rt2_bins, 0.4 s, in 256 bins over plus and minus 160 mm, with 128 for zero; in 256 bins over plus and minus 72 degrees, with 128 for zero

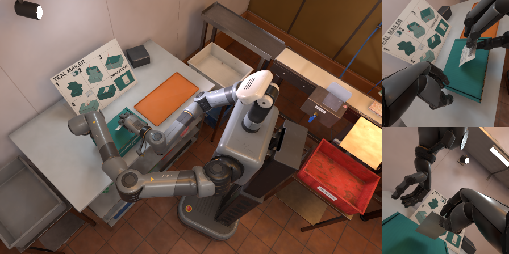R 590 71 1074, 69 -17 -70, 68 -17 71, 5, tips 16 34 123, 24 54 125, 6 57 123, -13 52 120. L 667 176 1036, -21 20 -96, -56 78 28, 26, tips 17 -25 124, 25 -68 125, 6 -68 125, -15 -69 121. Base. Camera 127 543 2156, 13 -48 -87, -91 -40 9

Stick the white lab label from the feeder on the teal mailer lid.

0 151 122 128 133 126 125 243 129 129 128 128 128 128 128 128 128 128 128 128 128 128 128 128 128 128 184 128 128 128 128 128 128 128 128 128 128 128 128 128 128 128
